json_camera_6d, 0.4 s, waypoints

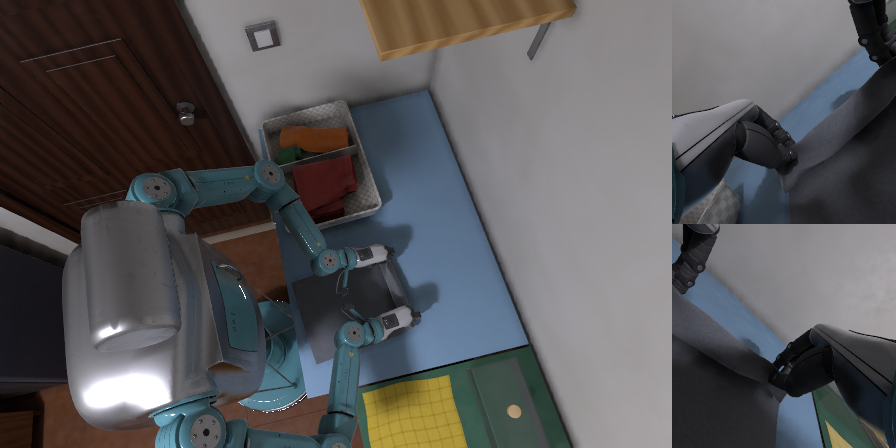R 210 266 1166, 49 18 85, 81 -45 -37, 3, tips 19 35 124, 24 53 125, 5 54 127. L 155 109 1235, 49 19 85, -81 46 37, 0, tips 15 -38 125, 21 -52 126, 6 -54 127. Base. Camera 2044, -7 -37 -93
{"right": {"position": [0.210, 0.266, 1.166], "rotation": [-0.315, -0.875, 0.369, 0.813, -0.449, -0.371], "gripper": 0.003, "thumb": [0.019, 0.035, 0.124], "index": [0.024, 0.053, 0.125], "middle": [0.005, 0.054, 0.127]}, "left": {"position": [0.155, 0.109, 1.235], "rotation": [0.321, 0.871, -0.372, -0.812, 0.455, 0.365], "gripper": 0.000, "thumb": [0.015, -0.038, 0.125], "index": [0.021, -0.052, 0.126], "middle": [0.006, -0.054, 0.127]}, "base": [0.000, 0.000, 0.000]}

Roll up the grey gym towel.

{"right": {"position": [0.203, 0.267, 1.162], "rotation": [-0.315, -0.874, 0.369, 0.674, -0.480, -0.562], "gripper": 0.000, "thumb": [0.018, 0.060, 0.114], "index": [0.019, 0.036, 0.117], "middle": [0.005, 0.042, 0.120]}, "left": {"position": [0.145, 0.110, 1.230], "rotation": [0.321, 0.870, -0.374, -0.672, 0.487, 0.557], "gripper": 0.000, "thumb": [0.018, -0.067, 0.112], "index": [0.020, -0.034, 0.118], "middle": [0.005, -0.042, 0.120]}, "base": [0.000, 0.000, 0.000]}
